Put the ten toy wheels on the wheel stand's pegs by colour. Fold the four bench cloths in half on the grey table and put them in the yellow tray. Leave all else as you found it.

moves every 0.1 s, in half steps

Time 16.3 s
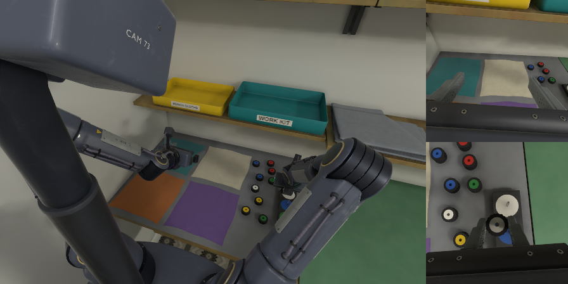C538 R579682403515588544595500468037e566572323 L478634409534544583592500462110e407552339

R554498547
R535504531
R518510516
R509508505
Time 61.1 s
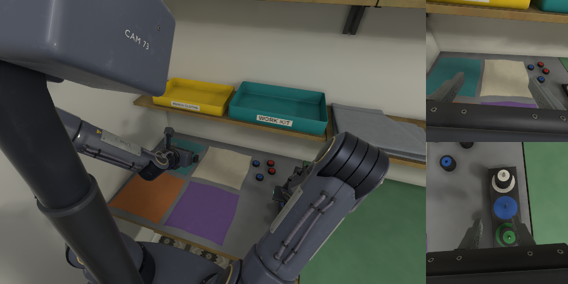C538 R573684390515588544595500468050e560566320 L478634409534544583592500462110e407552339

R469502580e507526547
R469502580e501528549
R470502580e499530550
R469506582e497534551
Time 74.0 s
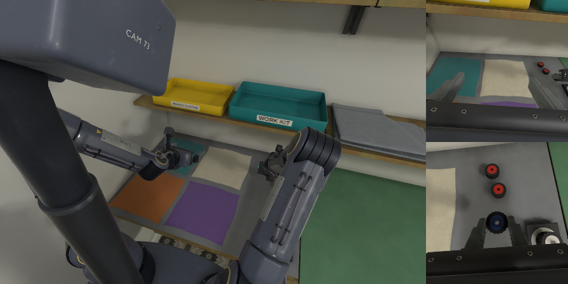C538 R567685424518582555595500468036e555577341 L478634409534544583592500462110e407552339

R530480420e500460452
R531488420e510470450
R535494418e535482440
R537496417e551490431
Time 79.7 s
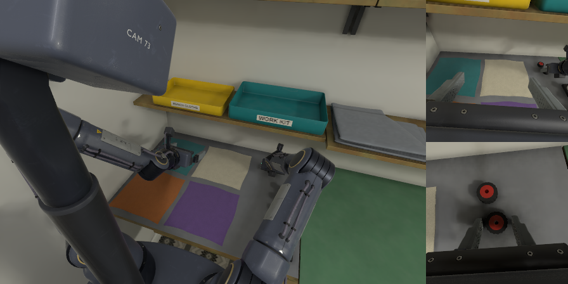C538 R576701447518582554595500467049e565603353 L478634409534544583592500462110e407552339

hold
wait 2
R499496498500500500479
hold
hold
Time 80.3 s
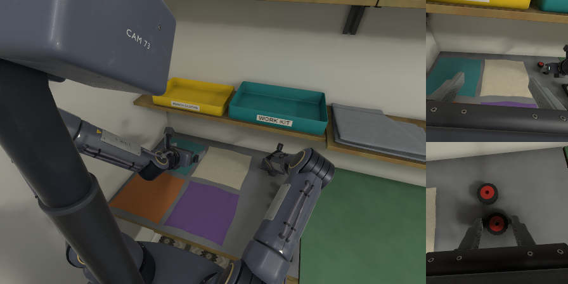C538 R576701447518582554595500467049e565604353 L478634409534544583592500462110e407552339

hold
hold
hold
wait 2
R496492491
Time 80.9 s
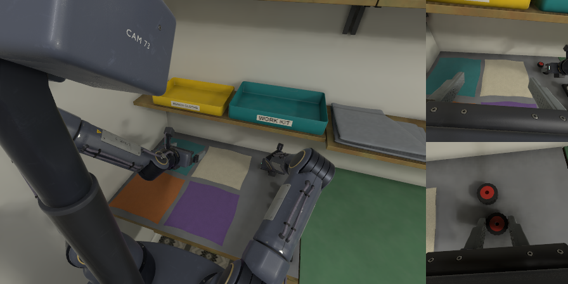C538 R576700447518582554595500467037e565604353 L478634409534544583592500462110e407552339

R493484477
R487472460
R484464446
R480458430e480428467
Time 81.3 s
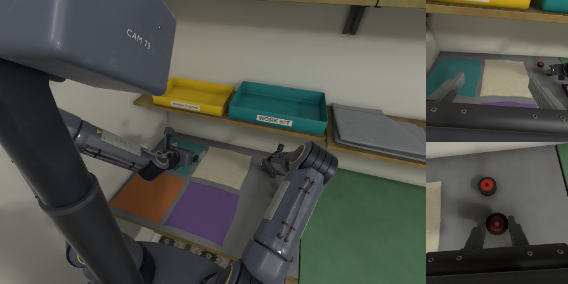C538 R574695439519582555595500467037e562594350 L478634409534544583592500462110e407552339

R477456419e471422462
R476456412e463422459
R477458414e463428457
R480462411e477438449
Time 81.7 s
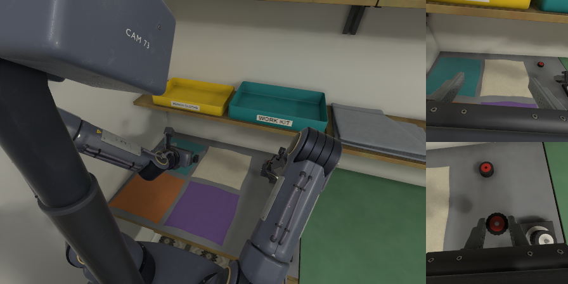C538 R569686422519582555595500467037e555577341 L478634409534544583592500462110e407552339

R483470407e508454436
R489480401e533468423
R491488402e540478425
R494494403
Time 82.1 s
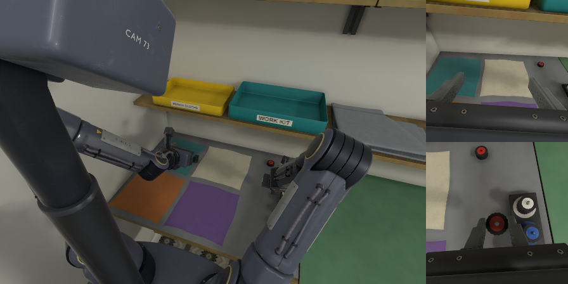C538 R567681402519582555595500467037e560569325 L478634409534544583592500462110e407552339

R497498404
R500502400
R498500401
R498500403
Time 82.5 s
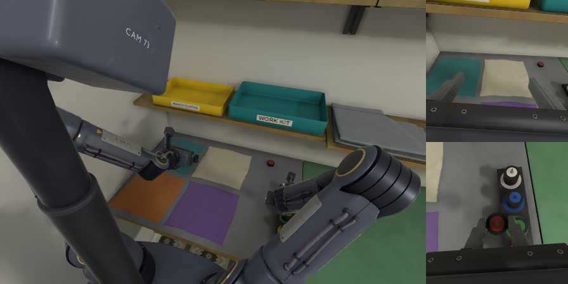C538 R566681381519582555595500467037e567567309 L478634409534544583592500462110e407552339

R499500405
R498502401
R497500404e504496420
R498500416e501500426
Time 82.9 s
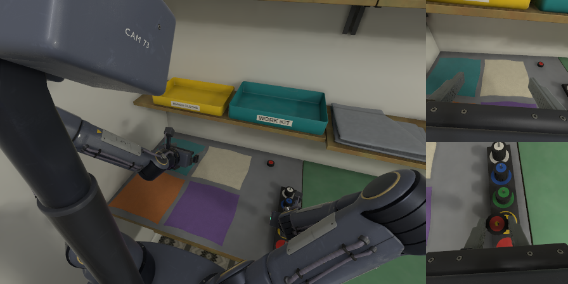C538 R566681361518582555595500468037e568565293 L478634409534544583592500462110e407552339

R500502428499500498500e500502433
R500506448e510510450
R499512468e522520465
R498510486e523518482
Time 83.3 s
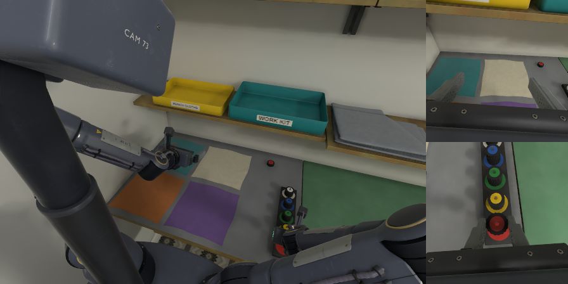C538 R566683349519582555595500468037e570567282 L478634409534544583592500462110e407552339

Re510510494
R499500498
hold
hold
R499500498
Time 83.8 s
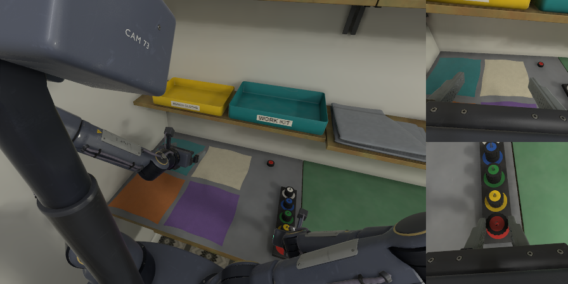C538 R566684349519582554595500468037e572568281 L478634409534544583592500462110e407552339

R497504499
R497508499501500502500
R497510499e519518494
R500510500e521520493
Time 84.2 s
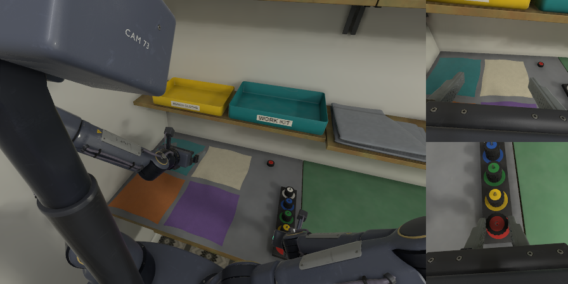C538 R566685349518582555595501468037e574571281 L478634409534544583592500462110e407552339

R499510498e520520496
R499508498e518518497
R497510499e519520499
R498510501e519520499
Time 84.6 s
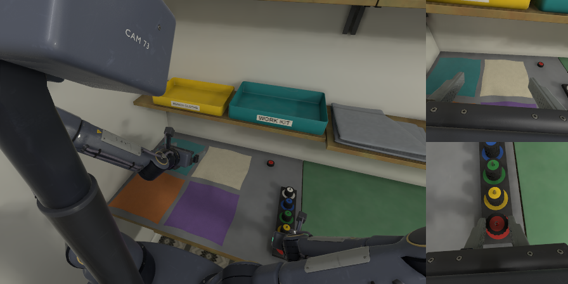C538 R566688349518582555595501468037e579575280 L478634409534544583592500462110e407552339

R500510500e519520499
R499510498e518520497
R499510498e518520497
R499510498e516520498
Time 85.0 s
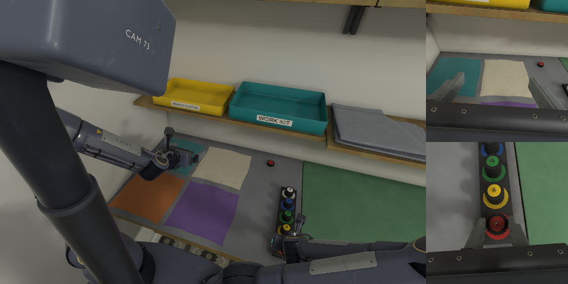C538 R566690349518582555595501468037e583579279 L478634409534544583592500462110e407552339

R497510499e515520500
R498510501e514520498
R498510501e514520498
R499510498e516522498
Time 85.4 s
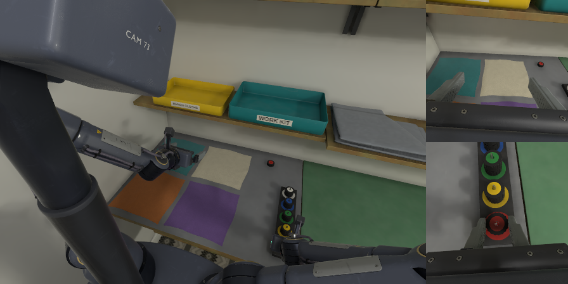C538 R566693349518582555595501468037e586584279 L478634409534544583592500462110e407552339

R499510498e516522496
R499510498e515524494
R497510499e515524494
R497508499e512522493
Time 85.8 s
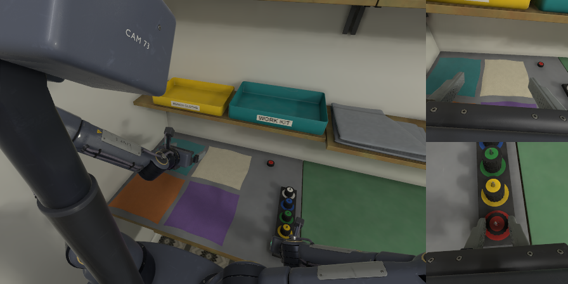C538 R566695349518582555595501467037e589588278 L478634409534544583592500462110e407552339

R497506499e510520492
R499502498e506512493
hold
hold
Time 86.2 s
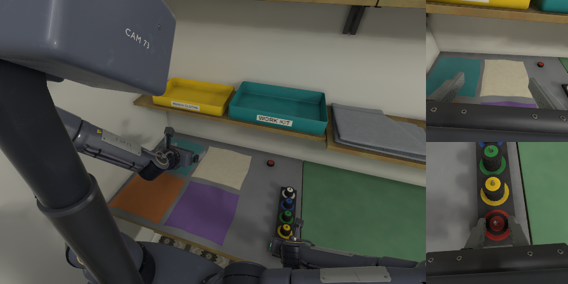C538 R566696349518582555595501468037e591591277 L478634409534544583592500462110e407552339

hold
R498500501500500500512
hold
hold
R499500498
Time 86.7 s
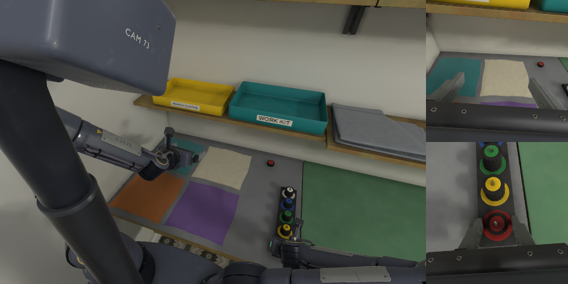C538 R566696349518582555595501468049e591591277 L478634409534544583592500462110e407552339

hold
hold
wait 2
R497488499
R497474499e481472491
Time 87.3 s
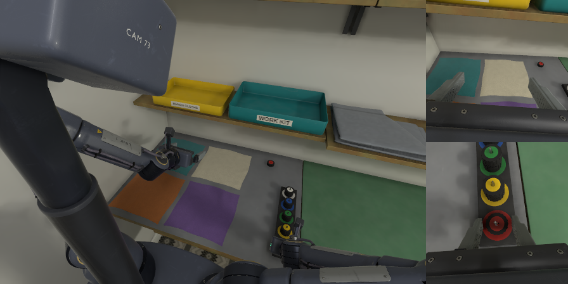C538 R566695349518582555595501468049e590590277 L478634409534544583592500462110e407552339

R498456501e466454480
R498446505e453442481
R495448528e458444513
R490458554e475460545
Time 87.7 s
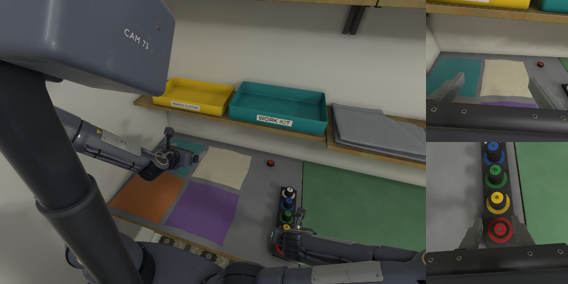C538 R565684353518582554595501467049e582579275 L478634409534544583593500462110e407552339

R488476574e502490566
R486492582
R485500584
R485500582499500498500
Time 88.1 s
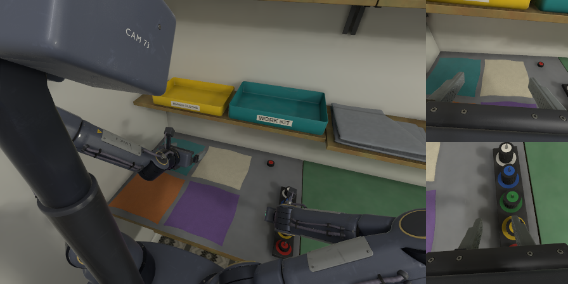C538 R563683371518582554595501467049e584580290 L478634409534544583592500462110e407552339

R485500582e510522580
R485500582e504520576
R487500583
R489500583
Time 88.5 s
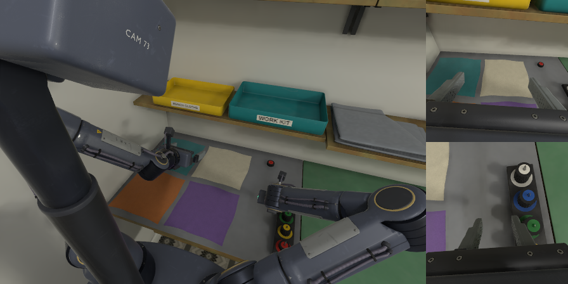C538 R560683389519582554595500467049e586586307 L478634409534544583592500462110e407552339

R494504583
R500508582
R507512579
R515516578
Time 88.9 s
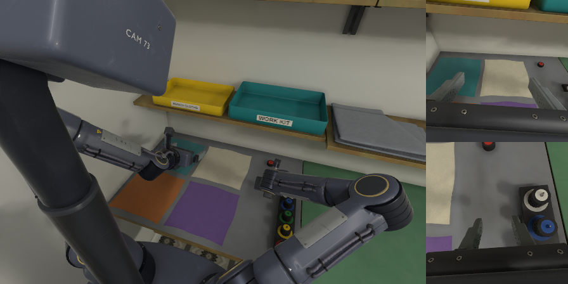C538 R561686406519582554595500467049e586593320 L478634409534544583592500462110e407552339

R520520578
R521520576
R521520576
R523520575
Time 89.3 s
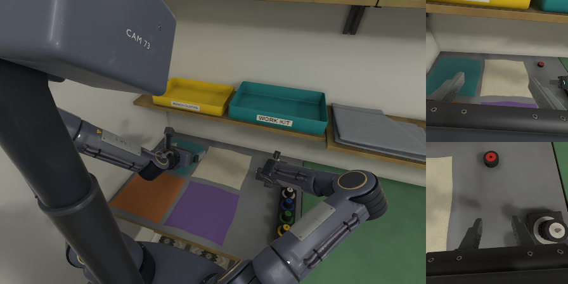C538 R565691423519582554595500467049e585601331 L478634409534544583592500462110e407552339

R523520575e493550544
R524522577
R523522575
R523518575
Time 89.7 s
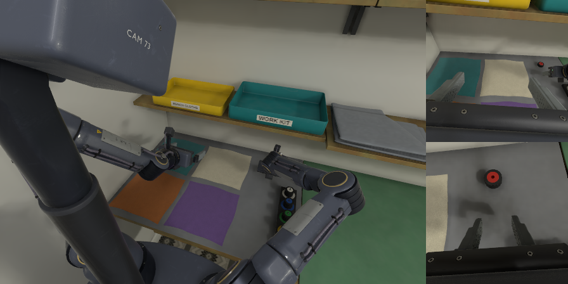C538 R570696440519582554595500468049e582611341 L478634409534544583592500462110e407552339

R524518579
R524516577
R522512569
R520508559e472554536
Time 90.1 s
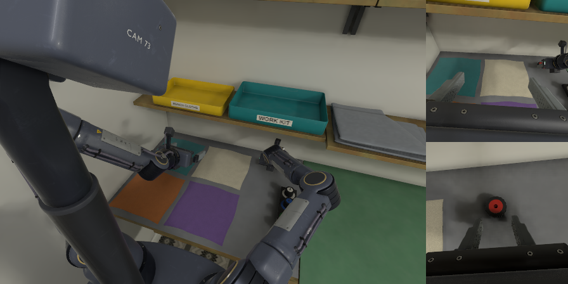C538 R575700456519582554595500468049e576622351 L478634409534544583592500462110e407552339

R517504545
R510504528
hold
R501498502
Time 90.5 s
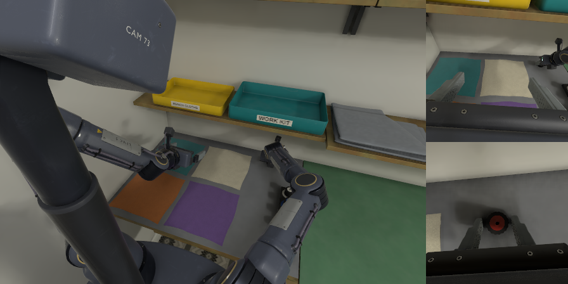C538 R577701461519582554595500468049e572629355 L478634409534544583592500462110e407552339

hold
hold
R499498498500500500479
hold
hold
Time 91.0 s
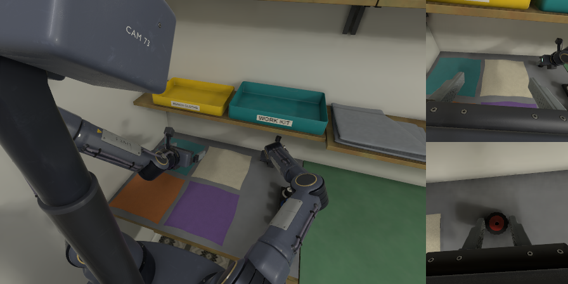C538 R577701461519582554595500468037e572629355 L478634409534544583592500462110e407552339

hold
hold
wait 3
R495494489
R492490475
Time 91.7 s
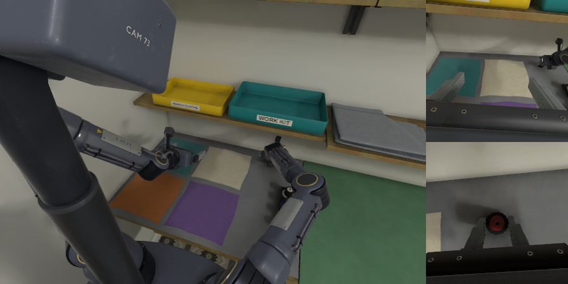C538 R577700460519582554595500468036e572628354 L478634409534544583592500462110e407552339

R487482458
R482478442
R479474429e535448453
R479472418
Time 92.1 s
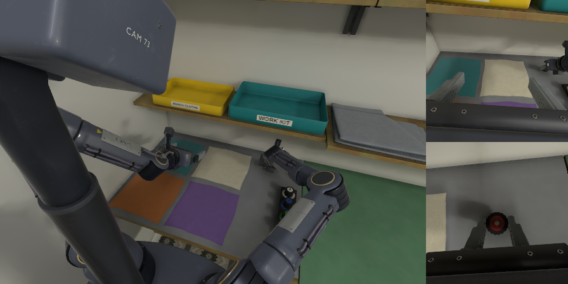C538 R573696447519582554595500467036e578618347 L478634409534544583592500462110e407552339

R479470413
R479470413
R478470412
R479470413e516450446
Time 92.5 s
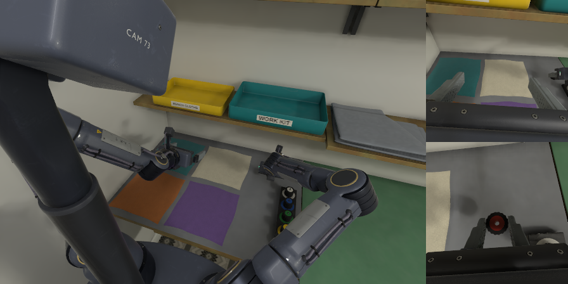C538 R569689429519582554595500468036e583604335 L478634409534544583592500462110e407552339

R477472414e514456444
R477472414
R480472415
R483472412
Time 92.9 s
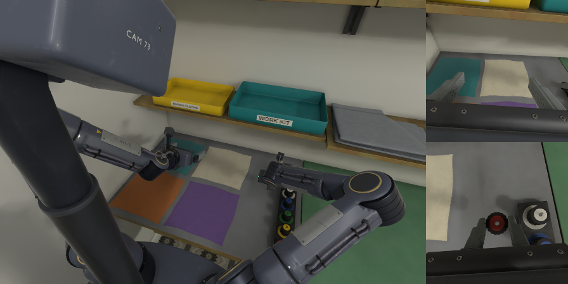C538 R565684411519582554595500467036e585594323 L478634409534544583592500462110e407552339

R486478410
R490484409
R495490411e501468435
R500494407
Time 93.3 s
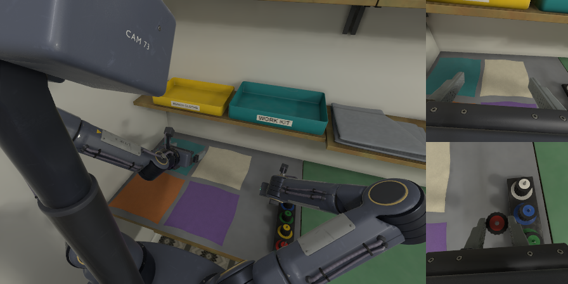C538 R563681391519582554595500468036e585585309 L478634409534544583592500462110e407552339

R503500410
R505500409
R505500409
R504500407
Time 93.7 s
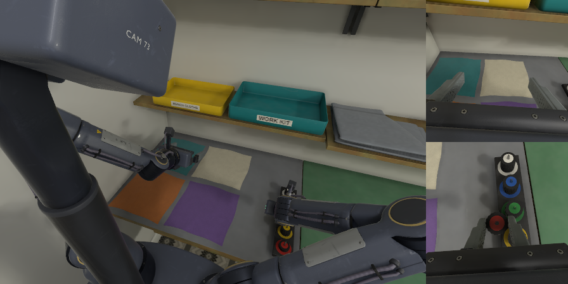C538 R564681371519582554595500467036e582578294 L478634409534544583592500462110e407552339

R504502407
R504502412
R504502420
R503502429
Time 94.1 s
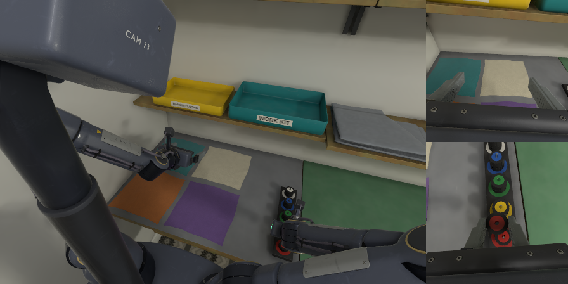C538 R566682353519582554595500468036e577573279 L478634409534544583592500462110e407552339

R501508452
R500512474
R500508489
R500502496
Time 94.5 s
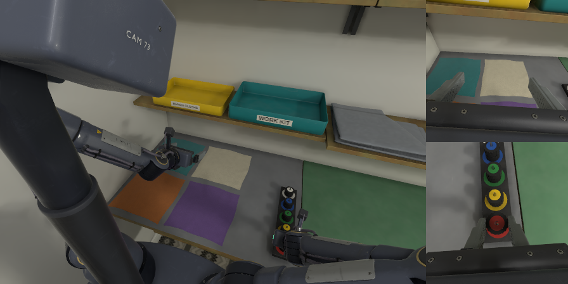C538 R566684348519582554595500468036e576574273 L478634409534544583592500462110e407552339

hold
hold
R498500501
R498504501
R498506501
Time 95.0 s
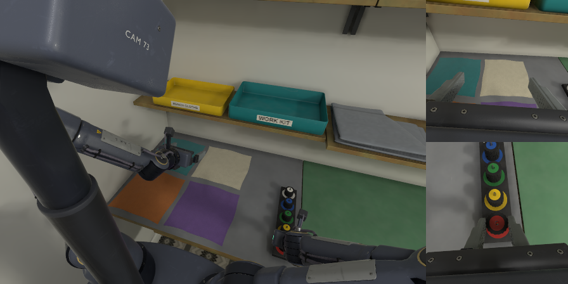C538 R566684349519582554595500467036e577575274 L478634409534544583592500462110e407552339

R498508501
R498510501
R498510501
R497510499e521526493
